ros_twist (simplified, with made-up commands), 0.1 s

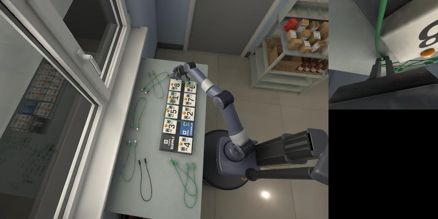R 604 -521 800, 56 -16 -81, 26 97 -1, 15. Base. Camera 559 245 1935, 5 -38 -93, -99 -13 -1

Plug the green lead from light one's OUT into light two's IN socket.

twist: {linear: {x: -0.007, y: 0.023, z: 0.115}, angular: {x: -0.03, y: 0.02, z: 0.05}}
gripper: {position: 0.000}
cmd_vel: {linear: {x: 0.000, y: 0.000}, angular: {z: 0.00}}
